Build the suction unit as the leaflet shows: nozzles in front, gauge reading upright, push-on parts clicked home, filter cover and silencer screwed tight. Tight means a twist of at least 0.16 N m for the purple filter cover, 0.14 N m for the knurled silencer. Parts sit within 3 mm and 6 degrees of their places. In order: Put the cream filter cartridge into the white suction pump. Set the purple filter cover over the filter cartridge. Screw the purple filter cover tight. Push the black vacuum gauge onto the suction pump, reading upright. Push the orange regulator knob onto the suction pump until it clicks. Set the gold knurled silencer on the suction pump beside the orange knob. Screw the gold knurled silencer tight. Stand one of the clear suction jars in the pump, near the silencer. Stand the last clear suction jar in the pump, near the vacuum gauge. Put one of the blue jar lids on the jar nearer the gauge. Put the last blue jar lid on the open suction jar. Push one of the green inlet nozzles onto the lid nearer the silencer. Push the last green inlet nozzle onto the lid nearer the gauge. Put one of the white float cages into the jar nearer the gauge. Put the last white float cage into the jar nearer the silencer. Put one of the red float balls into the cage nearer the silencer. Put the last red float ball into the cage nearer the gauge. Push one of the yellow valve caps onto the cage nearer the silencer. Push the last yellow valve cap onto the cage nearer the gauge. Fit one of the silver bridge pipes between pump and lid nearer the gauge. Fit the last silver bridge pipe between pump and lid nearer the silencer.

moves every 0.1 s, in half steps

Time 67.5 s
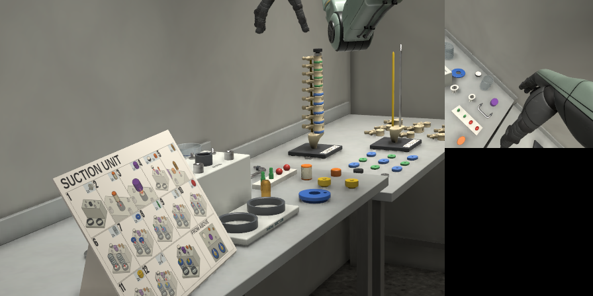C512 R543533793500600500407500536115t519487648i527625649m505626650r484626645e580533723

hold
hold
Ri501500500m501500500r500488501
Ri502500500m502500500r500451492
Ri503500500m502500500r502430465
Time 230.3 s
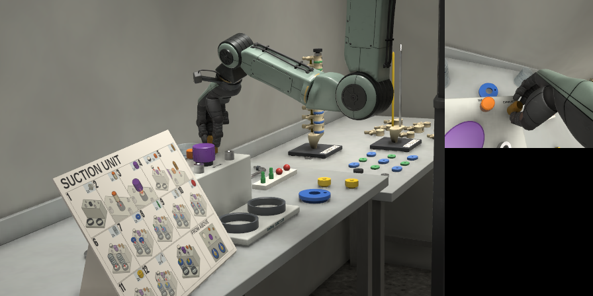C512 R491597717498600498463501593028t519532648i531579650m508579650r487548579e574561641

R500500497503442503500
R500498500503444503500
R500500500501444502500
R500500500500444500500
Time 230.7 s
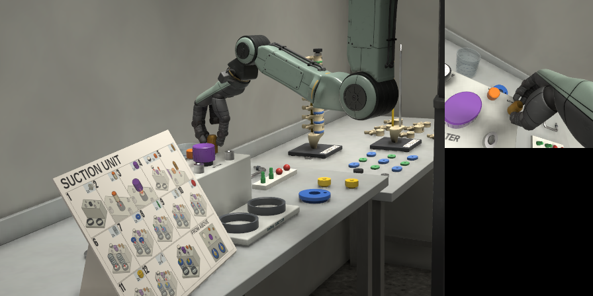C512 R490597716498600499426499568028t519532648i531579650m508579650r487548579e575561640

R500500500501458502500
R500500500501482502500
R500500500500496500500
hold
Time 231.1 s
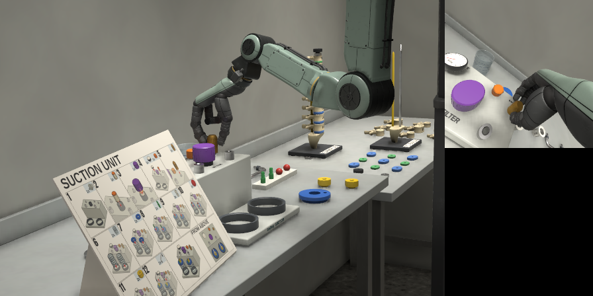C512 R490597716497600499412498547028t519532648i531579650m508579650r487548579e574561642

Rm500499500
R500500500499502498500t500503500i500496500m500496500
R500500500499506498500t500504500i500495500m500494500
R500500500500508500500t500504500i499495500m500494500
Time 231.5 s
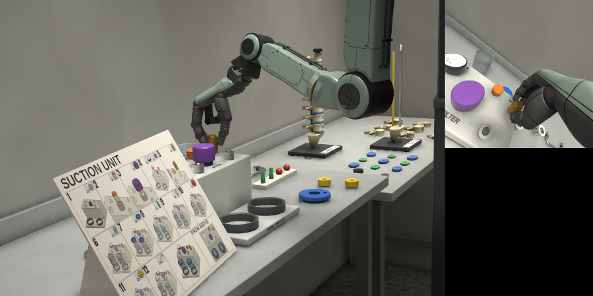C512 R490597716498600499413499549022t519534648i531576650m508576650r487548579e574561642

R502500499500510500500t500499500i499499500m500499500
R500500500500518500500t501508498i499496499m500497498r500500499
R500502500500530500500t502520494i499491496m499492495r500500497
R500500500500536500500t503529490i498486495m499487494r500500496
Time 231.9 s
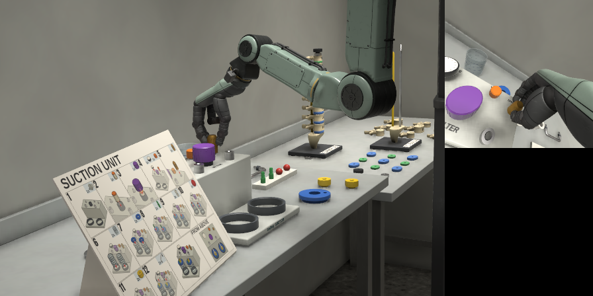C512 R490597716498600499421499561017t519537648i531574650m508573649r487548578e575561641

R500498500500538500500
R498498501500538500500t504527490i498486495m500488495r500500497
R498498501499538498500r500500497
R500498503499538498500r500500497
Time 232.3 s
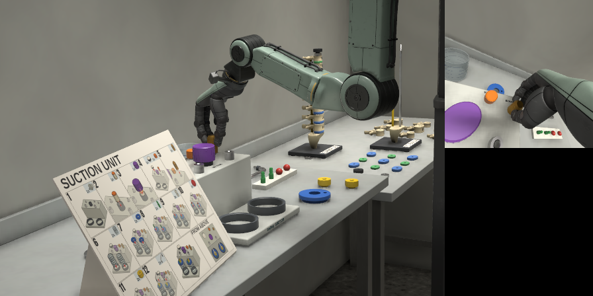C512 R491597716498600499442500582016t519538648i531573649m508572649r487549574e576561640

R500500503500538500500r500501497
R500498503500538500500
R500498503499538498500r500501497
R500500503499538498500
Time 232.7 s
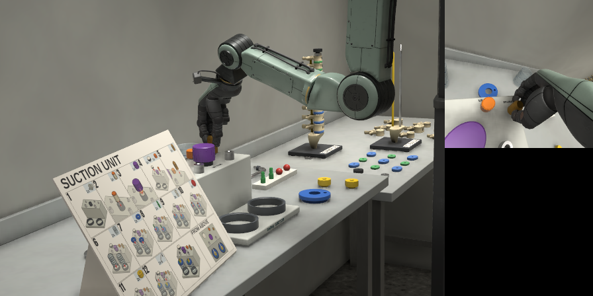C512 R491597716498600499468500595016t517538648i532572649m508572649r487550570e574561641

R500500503500538500500t507528490r500501498
R503498503499538498500
R503498503499538498500t509528490i497488496r500502499
R501500504499540498500
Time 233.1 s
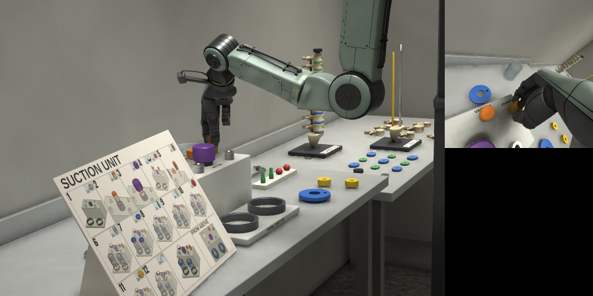C512 R490597716497600499496500600015t515538648i532572649m508572649r487551568e569561644

R503498503497540500500
R503498503497538500500t512528490
R503500503499538498500
R503500503499540498500
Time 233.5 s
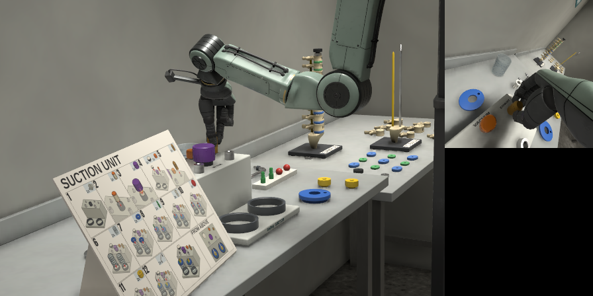C512 R491597716497600499521501598015t514538648i532571649m508571649r487552568e563560646

R500498503499540498500t514529489i496487495
R500498503497538497500
R501498504496536498500t516528490m499490496
R500498503497524500500
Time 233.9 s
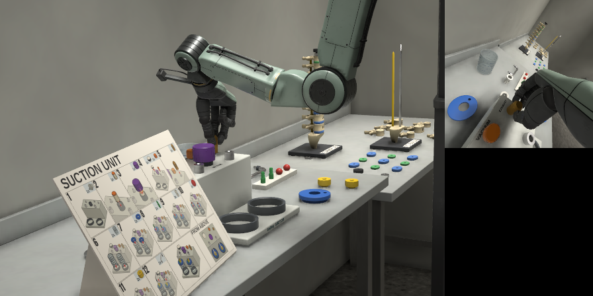C512 R491597716497600499551502586013t513538647i530572649m508569648r487552568e555558650

R498498504499510498500t517528490m499494497
hold
Rt518526490i498487495m500496498
R498498504498502501500t517525491i498488495m500497499
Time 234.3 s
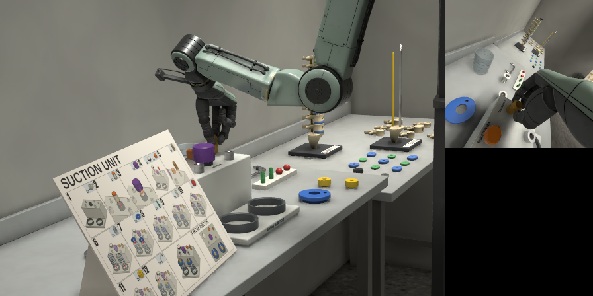C512 R491597716498600499554502584012t513538647i531572649m507567647r487552568e554558650

Rt509512497i499494498m500499499
Rt499500500i499500500m499500500
R497496505t500499500i499500500m500501500
Rt500499500i499501500m500501500
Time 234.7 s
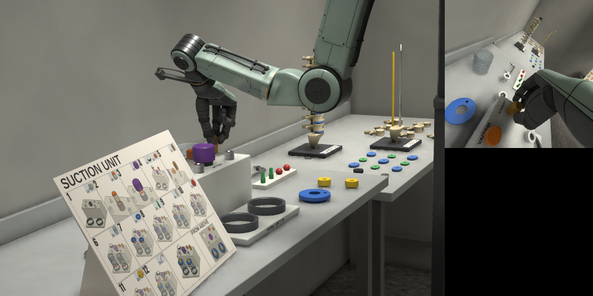C512 R491597716497600499555502583016t511536648i531573649m507568647r487552568e554558651

R498496501i500501500m500501500
R498496501t502500500i500502500m500502500
R498486501t503497500i500505500m500507500r500499501
R501470502t506492500i500509500m501514501r500498505
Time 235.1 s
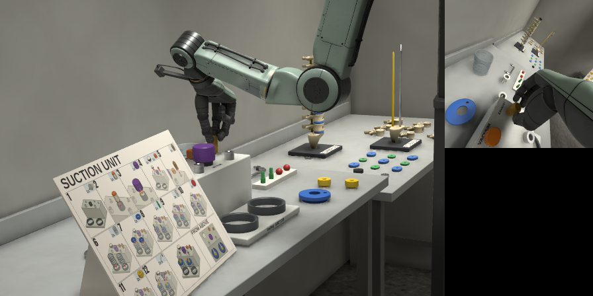C512 R491594717497600499555502583024t513533648i530577649m507574648r487551569e553558651

R499460508500494500500t508489501i500511501m501515502r500499506
R494460524500486500500t505489501i500512501m501514502r500499507
R487472546500476497500t502490500i500512500m500511501r500499506
R478492569500468497500t500491500i500512500m500511500r500498505
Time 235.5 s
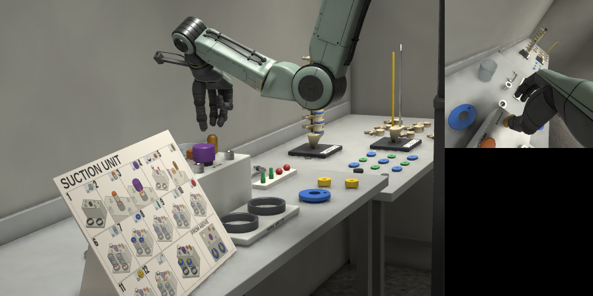C512 R489587722498600499546502589050t519521649i530590650m508590650r487550576e551557653

R475508582500464500500t500490500i500511500m500511500
R473516586501464502500t500489500i500511500m500511500
R475522585503464500500t500489500i500511500m500511500r500500501
R475524585503462500500t500490500i500510500m500510500
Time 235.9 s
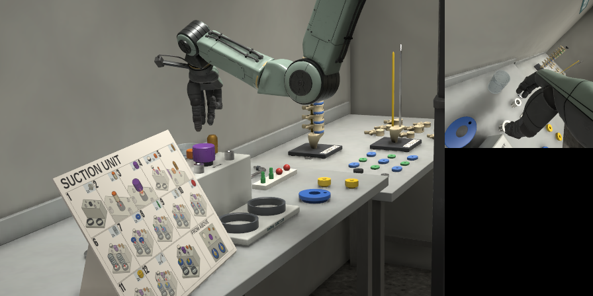C512 R483591743500600498517502599081t519506649i531607650m508606650r487548579e548555661

R475526585503462500500i500505500
R474528583503464500500
R474530583501464502500
R475532582503462503500
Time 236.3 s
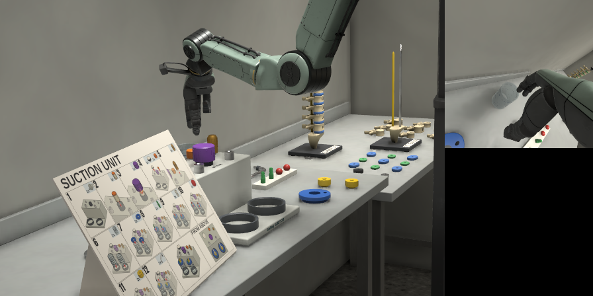C512 R477597762501600498488502599090t519502649i531610650m508611650r487548580e545551670

R477534580504462502500
R477536578504464502500
R481534564503468503500
R488532542501474502500
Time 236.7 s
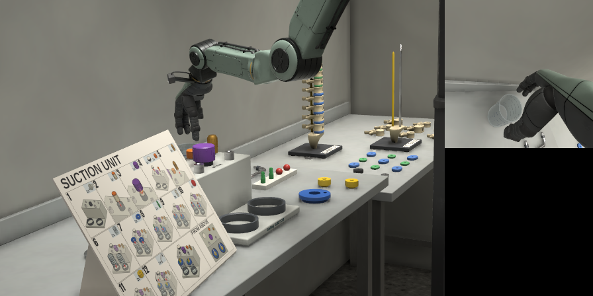C512 R473603776501600500465501594090t519502649i531610650m508611650r487548580e541545682

R494524521501484502500
R497510505
hold
hold
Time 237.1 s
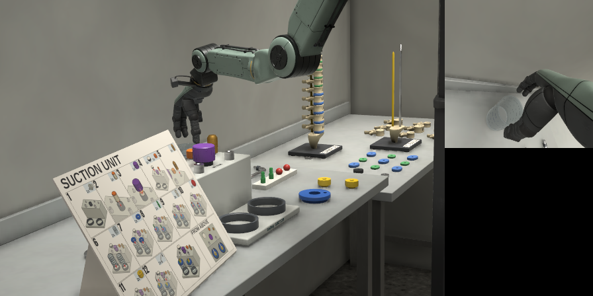C512 R472606778500600500459500591090t519502649i531610650m508611650r487548580e541543685

R500504500
R497512500
R494522500
R496534498
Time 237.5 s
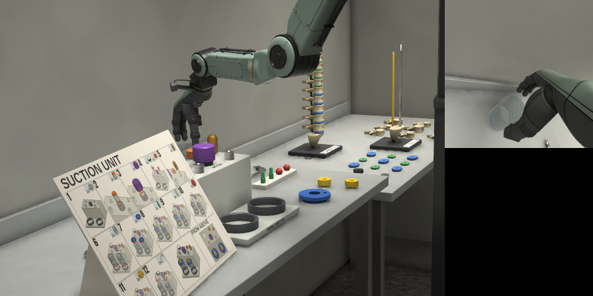C512 R471610779500600500459500591090t519502649i531610650m508611650r487548580e541543685

R499540498
R500532500
R500520500501500502500
R500510500
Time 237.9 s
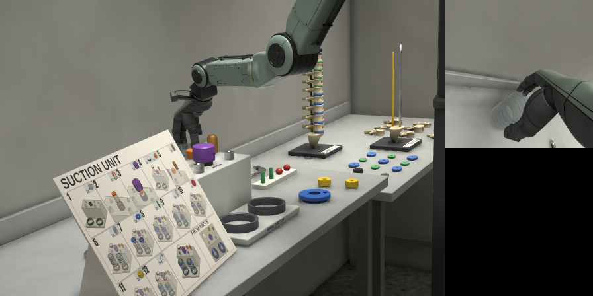C512 R471616778500600500459500591090t519502649i531610650m508611650r487548580e540542686

hold
R500500500
hold
Rt500502500m500498500
Rt500506500i500496500m500495500
Rm500495500
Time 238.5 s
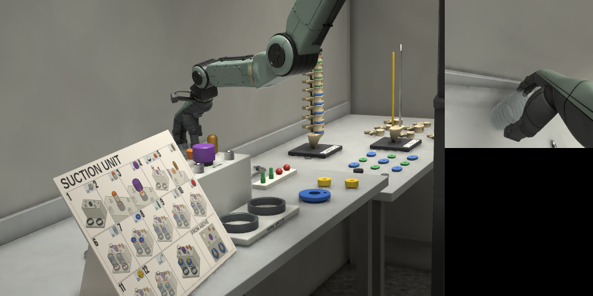C512 R471617778500600501459499591088t519503649i531610650m508610650r487548580e540542686

Rt500505500i500496500m500495500
Rt500505500i500496500m500495500
Rt500505500i500496500m500495500
Rt500499500i500496500m501500500
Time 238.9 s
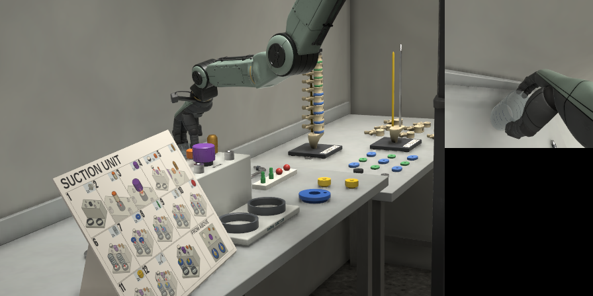C512 R471617778500600501459499591076t519509649i531604650m508603650r487548580e540542686

Rt500499500i500496500m500501500
Rt500504500i500500499m500498500
Rt501510500i500499500m500496500r500500497
Rt501514500i500497500m500494499r500500496
Ri500495500
